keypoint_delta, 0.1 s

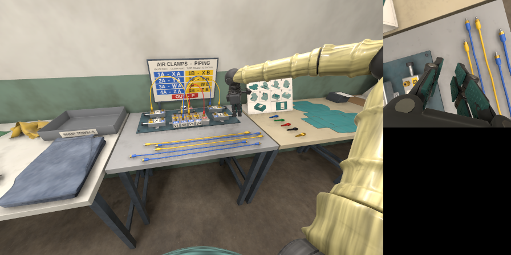R 290 378 723, 32 94 12, -33 23 -92, 27. Base. Head -18 34. Camera 509, 0 57 82, 100 0 0

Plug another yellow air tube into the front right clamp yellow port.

R492512491526488496536487493 B500500500
